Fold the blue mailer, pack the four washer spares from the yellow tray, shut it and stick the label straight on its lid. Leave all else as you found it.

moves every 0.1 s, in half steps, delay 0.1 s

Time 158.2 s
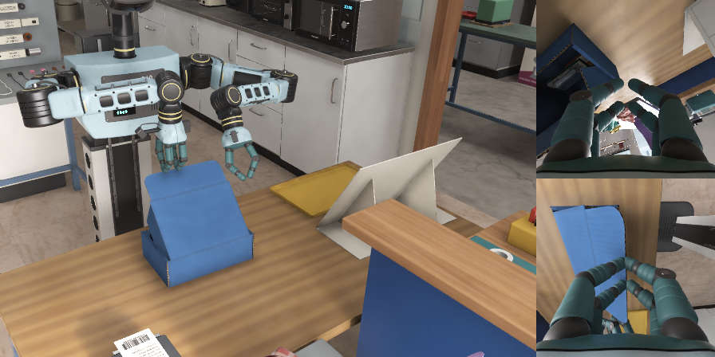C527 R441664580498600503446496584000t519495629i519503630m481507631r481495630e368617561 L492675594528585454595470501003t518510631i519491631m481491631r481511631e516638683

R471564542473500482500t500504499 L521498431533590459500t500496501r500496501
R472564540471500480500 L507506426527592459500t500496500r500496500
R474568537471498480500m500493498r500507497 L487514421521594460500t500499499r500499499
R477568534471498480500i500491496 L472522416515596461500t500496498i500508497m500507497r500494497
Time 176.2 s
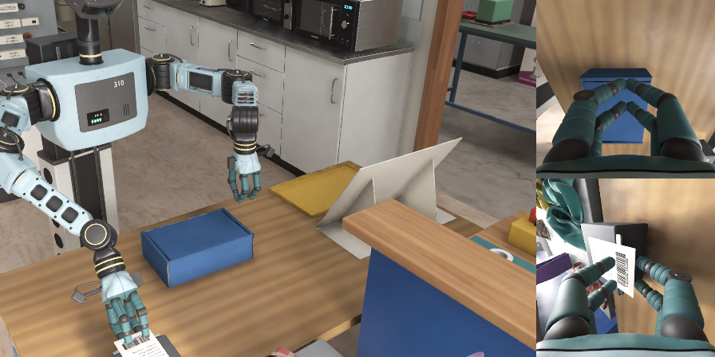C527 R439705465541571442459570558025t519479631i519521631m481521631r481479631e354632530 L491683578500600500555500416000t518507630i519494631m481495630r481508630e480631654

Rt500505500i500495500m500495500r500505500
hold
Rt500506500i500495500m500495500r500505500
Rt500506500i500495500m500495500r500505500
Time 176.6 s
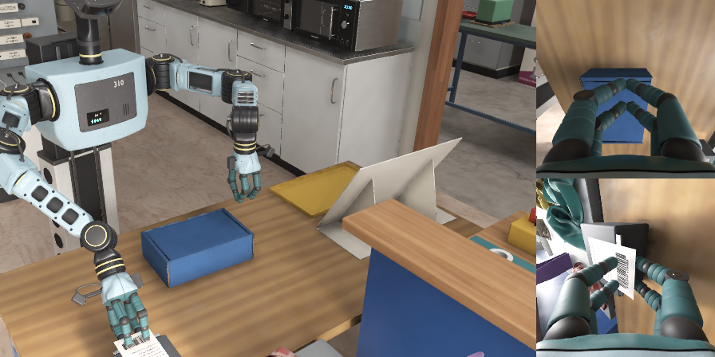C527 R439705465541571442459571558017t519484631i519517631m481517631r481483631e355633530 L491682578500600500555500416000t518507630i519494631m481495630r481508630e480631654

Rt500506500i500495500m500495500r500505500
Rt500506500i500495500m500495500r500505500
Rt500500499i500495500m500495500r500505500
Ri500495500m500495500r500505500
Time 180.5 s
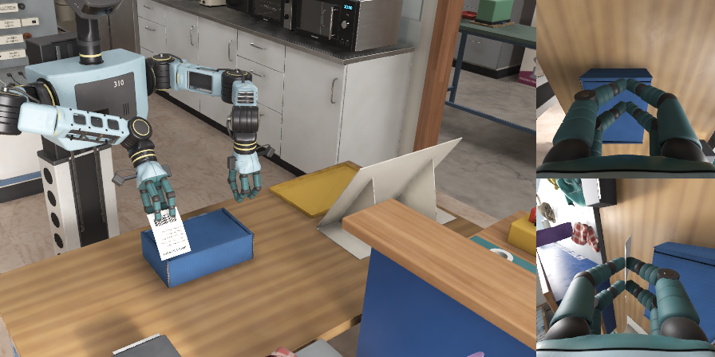C527 R444675539539570441460571558000t519494630i519506630m481506629r481493630e361610534 L491682578500600500555500416000t518506629i519496630m481496630r481506630e480631654

R508504636e592494548 Lt500502500i500500499m500501499r500499499
R508504636
R508504636
R506504628
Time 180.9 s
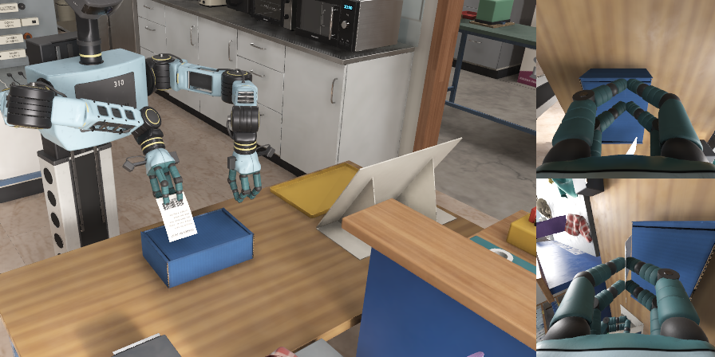C527 R445676560539571441461571559000t519494630i519506630m481506629r481493630e375609541 L491683578500600500555500416000t518509629i519495629m481494630r481507630e480631654

R504504596500500500500 Lt500492496i500513493m500513492r500486492
Lt500484492i500524485m500524484r500475484
Lt500483491i500525483m500525482r500474482
R498500507 Lt500490495i500515491m500516490r500483490
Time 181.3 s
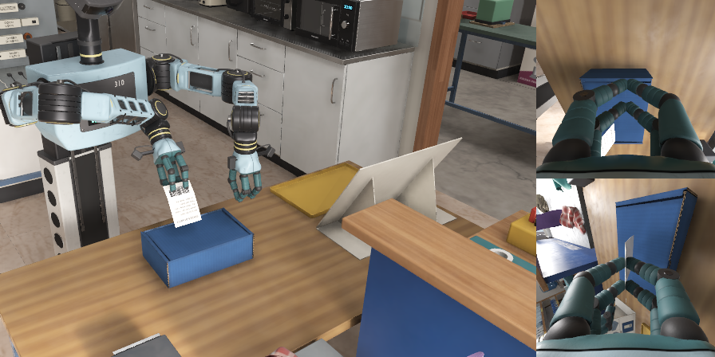C527 R447676576539570440461571559000t519494630i519506630m481506629r481493630e386611549 L491682578500600500555500416000t518507629i519497629m481495629r481506629e480631654

Lt500498499i500506497m500506497r500493497
Lt500503501i500498500m500499500r500501500
Lm500499500
Lr500501500
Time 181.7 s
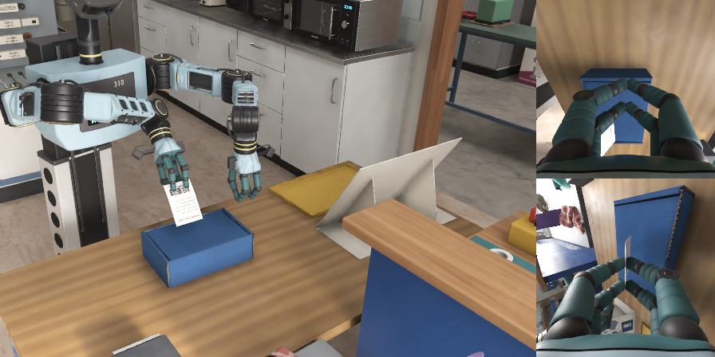C527 R447677577539571441461571559000t519494630i519506630m481506629r481493630e386611550 L491682578500600500555500416000t518509629i519496629m481494629r481507629e480631654

Lt500497499i500505498m500506497r500495497
R496500499 Lt500488494i500518490m500518489r500482489
Lt500481489i500527481m500527480r500473480
Lt500487493i500519488m500519488r500481488
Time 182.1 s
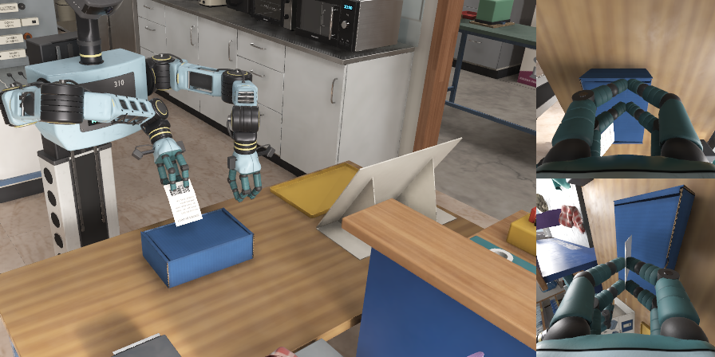C527 R447677577539571441461571559000t519494630i519506630m481506629r481493630e386611550 L491682578500600500555500416000t518508629i519497628m481495628r481506628e480631654

Lt500494498i500509495m500509495r500490495
R498498500 Lt500501501i500499500m500499500r500501500
Lt500503501i500497501m500497501r500503501
Li500497501
hold
Lt500491496i500513494m500513494r500487494
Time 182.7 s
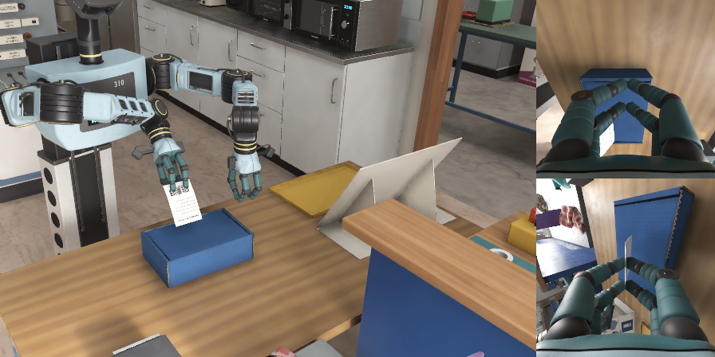C527 R446677577539571441461571559000t519494630i519506630m481506629r481493630e386611550 L491682578500600500555500416000t518510629i519494629m481493629r481509629e480631654

Lt500482491i500525485m500525485r500475485
Lt500482490i500525483m500526483r500474483
Lt500489494i500516490m500516490r500483490
Lt500496499i500506497m500507497r500493497
Rt500508496i500492496m500494497 Lt500503501i500497501m500497501r500502501
Lt500503501i500497501r500502501
Lr500502501
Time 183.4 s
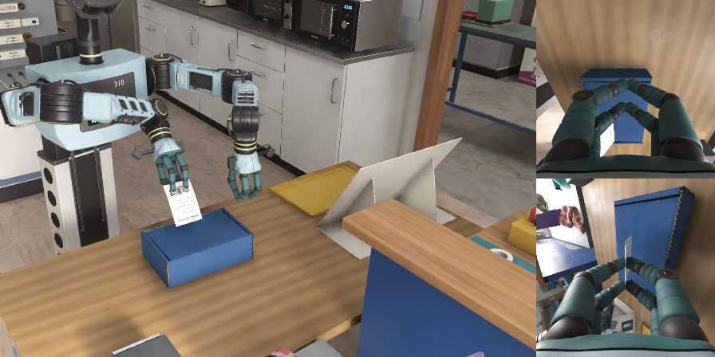C527 R446677577539571441461571559000t519494630i519506630m481506629r481493630e386611550 L491682578500600500555500416000t518509629i519496628m481494628r481507628e480631654

Lt500496499i500505498m500505498r500496498
Lt500487494i500518490m500518490r500482490
Lt500480489i500527481m500527481r500472481
Lt500484491i500523484m500523484r500477484
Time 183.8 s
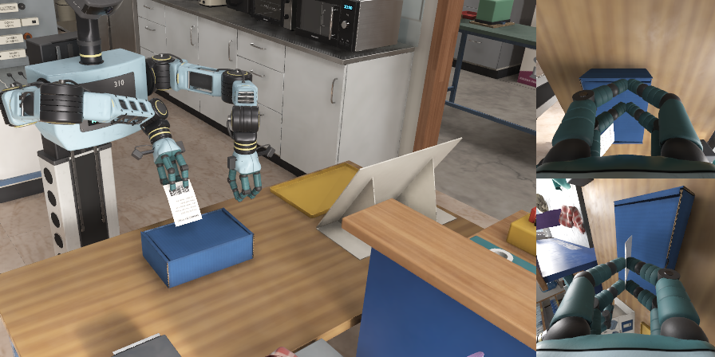C527 R446677577539571441461571559000t519494629i519506629m481506629r481493630e386611550 L491682578500600500555500416000t518507628i519497628m481495628r481506628e480631654

Lt500491496i500514492m500514492r500486492
Lt500498499i500504498m500504498r500496498
Lt500503501i500497501m500497501r500503501
Lt500503501i500497501m500497501r500503501
hold
Lt500496499i500505498m500505498r500495498
Lt500487494i500518490m500519490r500481490
Lt500480489i500527481m500528481r500472481
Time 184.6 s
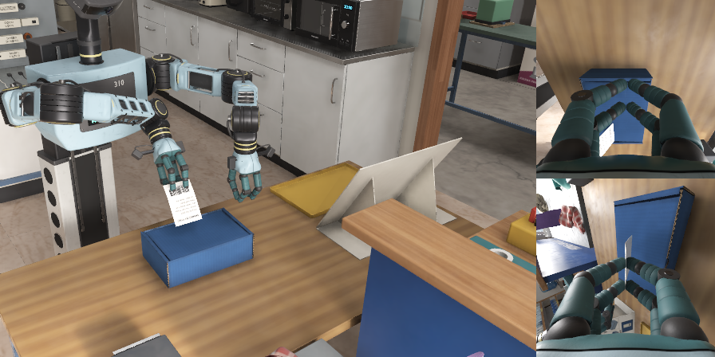C527 R446677577539571441461571559000t519494629i519506629m481506629r481493630e386611550 L491682578500600500555500416000t518510629i519495628m481493628r481508628e480631654

Lt500484491i500522485m500523485r500477485
Lt500491496i500513492m500514492r500486492
Lt500498499i500504498m500505498r500495498
Lt500503501i500496501m500497501r500503501
Lt500503501m500497501
hold
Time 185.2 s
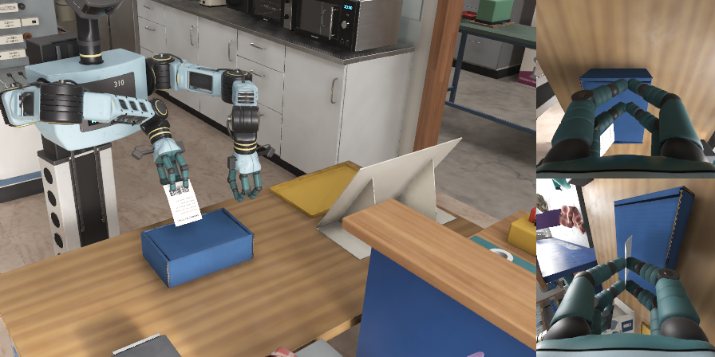C527 R446677577539571441461571559000t519494629i519506629m481506629r481493630e386611550 L491682578500600500555500416000t518510629i519495628m481494628r481508628e480631654

Lt500496499i500505498m500506498r500494498
Lt500487494i500518490m500519490r500481490
Lt500480489i500528481m500528481r500472481
Lt500484491i500524485m500524484r500476484
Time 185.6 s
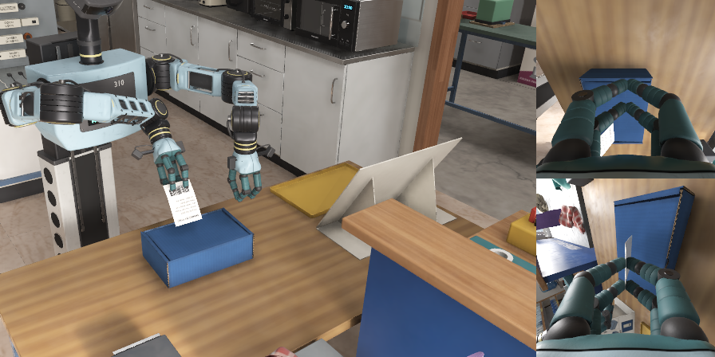C527 R446677577539571441461571559000t519494629i519506629m481506629r481493630e386611550 L491682578500600500555500416000t518507628i519497627m481496628r481506628e480631654

Rm500495498 Lt500490496i500515492m500515491r500484491
Lt500497499i500505498m500506497r500494497
Lt500503501i500497501m500497501r500502501
Li500497501r500503501
Lr500502501
R501500494 Lt500494498i500507496m500507496r500493496
R512504474500498500500 Lt500485493i500520488m500520488r500480488
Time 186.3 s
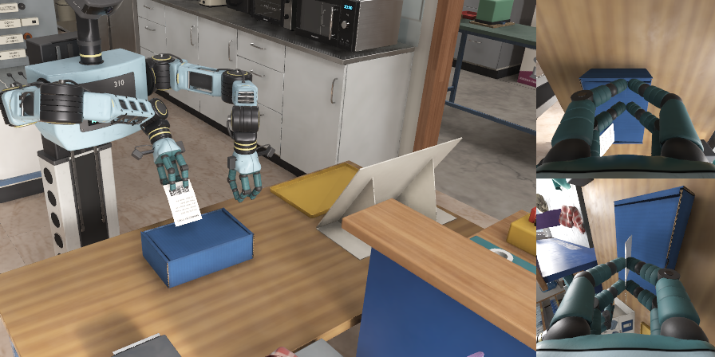C527 R446677577539571441461571559000t519494629i519506629m481506629r481493630e386611550 L491682578500600500555500416000t518510629i519495628m481493629r481509629e480631654

R526508453499496502500 Lt500480489i500527481m500527481r500473481
R535510438 Lt500486492i500521486m500521486r500479486
R538514433499496502500 Lt500493497i500512494m500512494r500488494
R534524436498496500500 Lt500499500i500502499m500502499r500498499
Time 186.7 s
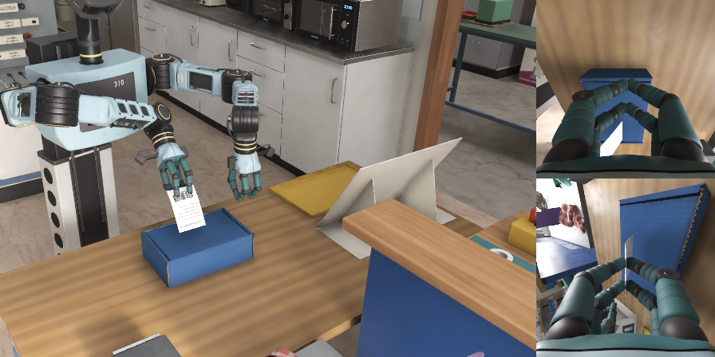C527 R450678570539571441459571558000t519494629i519506629m481506629r481493630e384611548 L491682578500600500555500416000t518507628i519497627m481496627r481506627e480631654

R527534448498496500500e493516489 Lt500503502i500497502m500496502r500503502
R513540470e501516496 Lt500503501i500497501
R501542494 Lr500502501
R491540513 Lt500494497i500508496m500508496r500492496
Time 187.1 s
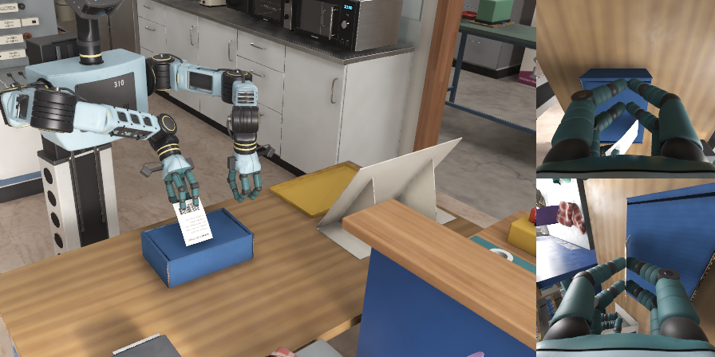C527 R455683563539571441458571557000t519494629i519506629m481506629r481493630e383614546 L491683578500600500555500416000t518511630i519494629m481492629r481509629e480631654

R485540522 L491500496t500485493i500520488m500521488r500479488
R481538525 L467508475498500499500t500480489i500527481m500528481r500472481
R481540525 L443514452495500495500t500486492i500521486m500522486r500479486
R483542523 L425520436492500494500t500492496i500512493m500513493r500488493
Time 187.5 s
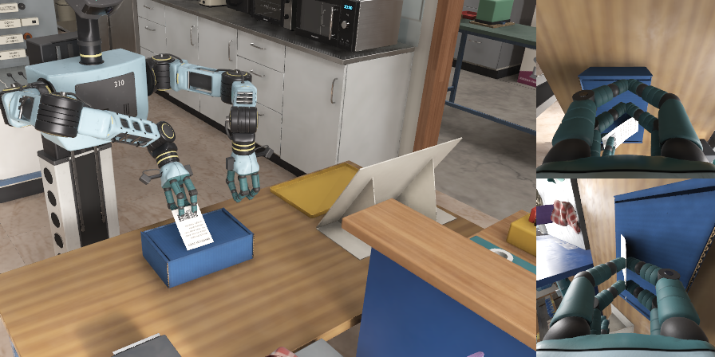C527 R453689565539570441458571557000t519494629i519506629m481506629r481493630e385616546 L489683576500600499555499417000t518507629i519498627m481495628r481505627e480631653

R484544520 L417522427490500494500t500499500i500502499m500503499r500497499
R488544517 L412522426490498494500t500503501i500496501m500497501r500503501
R489542515 L412522426490498494500
L412524426490498494500i500498501r500502501
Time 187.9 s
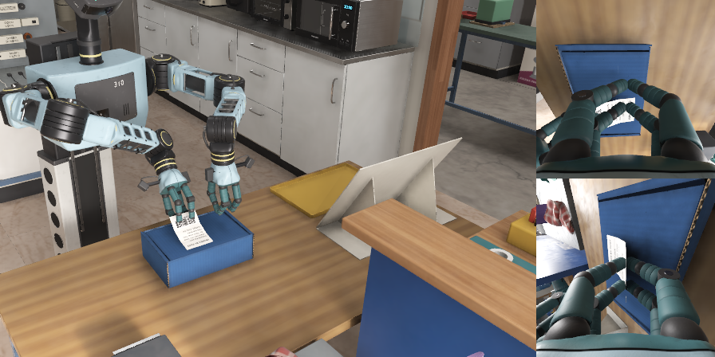C527 R451696568540570441458571557000t519494629i519506629m481506629r481493630e387620548 L477687565504600495555494417000t518510629i519495628m481493629r481508628e475632645

R495516505 L415530430491500496500t500494498i500508497m500508497r500492497
L427548444493500496500t500485493i500520489m500521488r500479489
L444556462493500498500t500480489i500527481m500528481r500472481
L464546480t500486492i500521486m500522486r500478486
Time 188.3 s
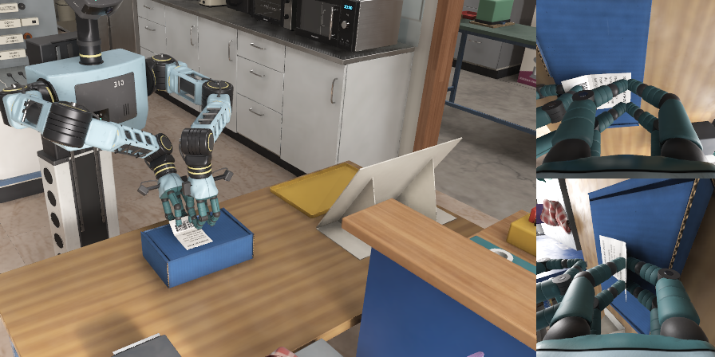C527 R450699569540570441458571557000t519494629i519506629m481506629r481493630e388623548 L465692554506599492556490417000t518508629i519497627m481495628r481506628e467634636

Lt500493496i500512493m500513493r500487493
L492512500498500499500t500499500i500502499m500503499r500497499
Lt500503501i500496501m500497501r500503501
L499500502
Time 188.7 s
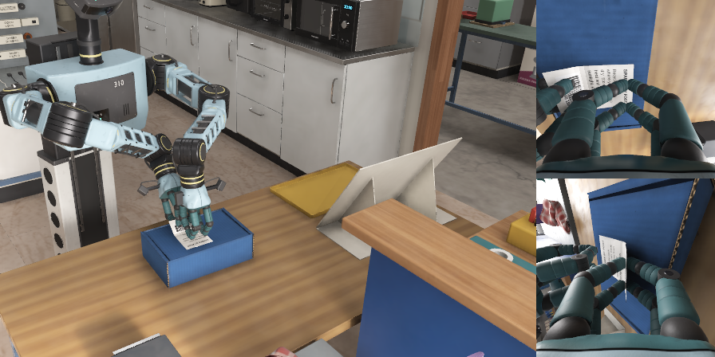C527 R450699569540571441458571557000t519494629i519506629m481506629r481493630e388623548 L461697553507599490555488418000t518509629i519496628m481494629r481507628e465637634

Li500498501
Lt500494497i500509496m500510495r500490495
Lt500485493i500521488m500522487r500478487
Lt500481489i500527481m500528480r500472481
Lt500486493i500520487m500522486r500478487
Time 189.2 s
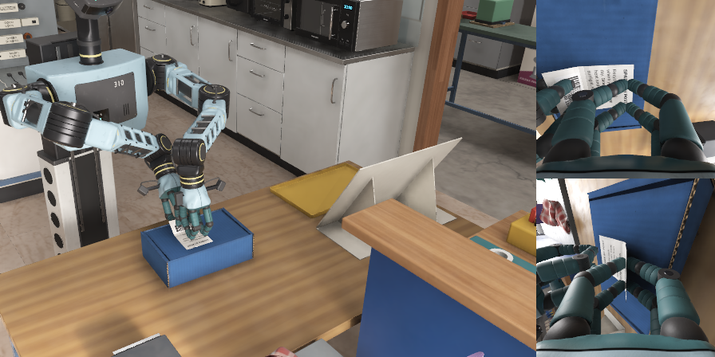C527 R450699569540571441458571557000t519494629i519506629m481506629r481493630e388623548 L461697553507599490555488418000t518508628i519497627m481495628r481506628e465637634

Lt500493497i500511493m500513493r500487493
Lt500499500i500502499m500503499r500497499
Lt500503501i500496501m500497501r500502501
Lt500503501i500497501r500502501
Li500498501
L499506502t500491496i500512494m500512493r500488493
L497516505t500482491i500524485m500525484r500476484
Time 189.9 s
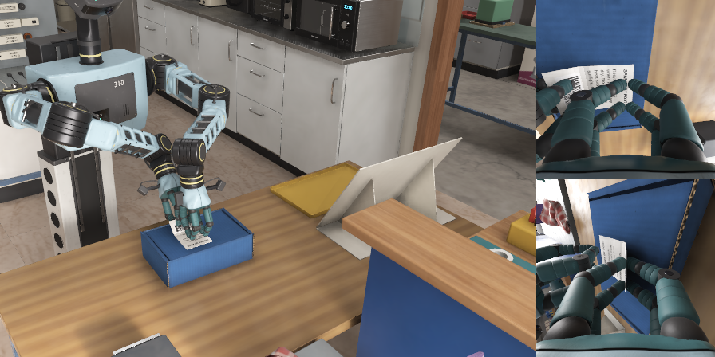C527 R450699569540571441458571557000t519494629i519506629m481506629r481493630e388623548 L461697553507599490555488418000t518510629i519494628m481493629r481508629e465637634

L497528505t500481489i500526481m500527481r500474481
L497536505t500489494i500517489m500518489r500483489
L499532504t500496498i500508496m500508496r500492496
L499522502t500502501i500498501m500499501r500502501
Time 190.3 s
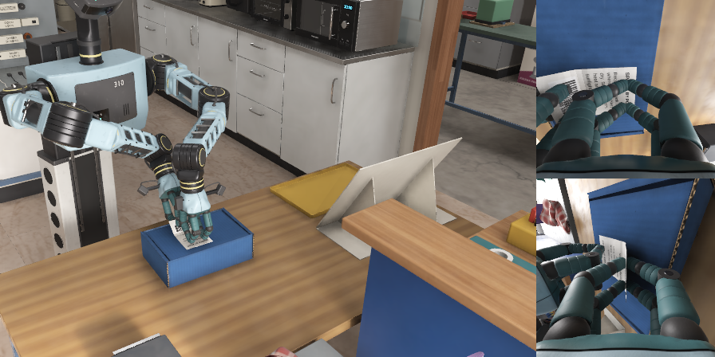C527 R450699569540571441458571557000t519494629i519506629m481506629r481493630e388623548 L461701553507599490555488418000t518508628i519497627m481495627r481506627e465639634

Lt500503502i500496502m500496502r500503502
Lt500497499i500503499m500503499r500494498
Lt500487494i500516491m500516491r500480489
Lt500480489i500526482m500526483r500470480
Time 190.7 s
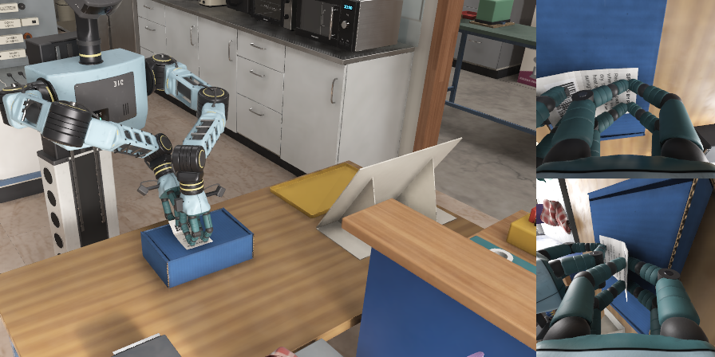C527 R450699569540570441458571557000t519494629i519506629m481506629r481493630e388623548 L461702553507599489555487418000t518509629i519497627m481496627r481508628e464639634

Li500526483r500471481
Lt500480490m500526484r500471482
Rt500507497m500495498r500506498
Rt500503498i500496498m500498499r500503499 Li500526483m500526483r500470481
